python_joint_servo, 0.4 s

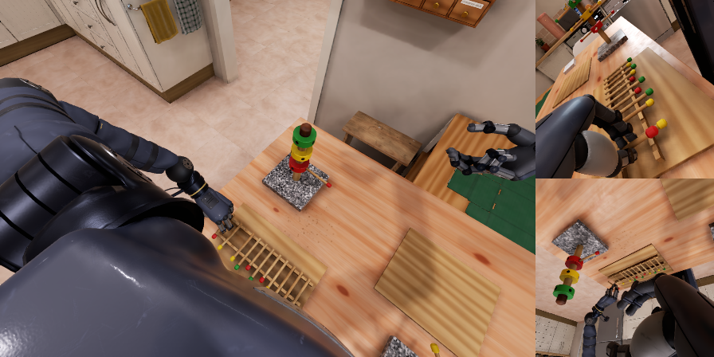R joints 77 32 -73 62 131 -94 113, 564 -80 417, -29 96 0, -30 -9 -95, 42, tips 15 18 125, 24 76 126, 7 75 125, -9 40 66, -21 39 59. L joints 10 80 -72 103 140 -35 -126, 212 305 62, -1 -19 -98, 2 98 -19, 3, tips 15 -38 125, 24 -56 125, 6 -56 126, -10 -41 57, -22 -41 51. Torso joints 807. Base. Head 38 59. Camera 104 42 762, 41 32 -86, 61 -79 0
right.servo_j([1.346, 0.563, -1.275, 1.075, 2.281, -1.646, 1.979])
right.gripper.move(0.042)
right.move_thumb(0.015, 0.018, 0.125)
right.move_index(0.024, 0.076, 0.126)
right.move_middle(0.007, 0.075, 0.125)
right.move_ring(-0.009, 0.040, 0.066)
right.move_little(-0.021, 0.039, 0.059)
left.servo_j([0.179, 1.388, -1.263, 1.798, 2.440, -0.607, -2.208])
left.gripper.move(0.003)
left.move_thumb(0.015, -0.038, 0.125)
left.move_index(0.024, -0.056, 0.125)
left.move_middle(0.006, -0.056, 0.126)
left.move_ring(-0.010, -0.041, 0.057)
left.move_little(-0.022, -0.041, 0.051)
torso.move(0.807)
base.move(0.000, 0.000, 0.000)
head.move(0.660, 1.030)

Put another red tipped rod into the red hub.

right.servo_j([1.346, 0.563, -1.275, 1.074, 2.281, -1.646, 1.979])
right.move_thumb(0.015, 0.018, 0.124)
left.servo_j([0.200, 1.413, -1.258, 1.812, 2.455, -0.607, -2.094])
left.gripper.move(0.000)
left.move_thumb(0.016, -0.050, 0.121)
left.move_index(0.023, -0.051, 0.123)
left.move_middle(0.006, -0.049, 0.123)
left.move_ring(-0.010, -0.043, 0.056)
left.move_little(-0.021, -0.041, 0.051)
